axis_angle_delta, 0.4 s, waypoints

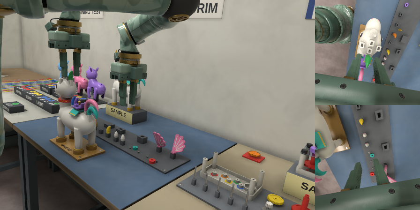R 482 -122 163, 0 0 -100, 100 -7 0, 28. L 371 21 240, 1 -1 -100, 100 -7 1, 28. Base. Camera -50 -652 355, 77 59 -25, 62 -78 8

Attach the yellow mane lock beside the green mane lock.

right position: 0.5 6.8 -6.2; rotation: 0.24 -0.96 0.11 0.1
left position: 1.4 3.2 3.1
base: 0.0 0.0 0.0
